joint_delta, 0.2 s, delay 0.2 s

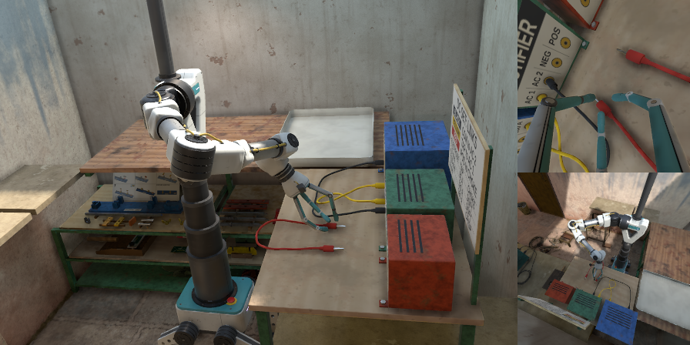R joints 91 58 -109 124 -138 63 79, 533 -197 33, 58 2 -81, -81 -2 -58, 36, tips 0 -25 199, 21 13 199, -23 7 198. Torso joints 392. Base. Camera 723 -1508 867, -26 86 -43, 96 24 -11

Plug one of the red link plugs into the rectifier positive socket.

R479511497576379543583501t500500500i501499500m503507501
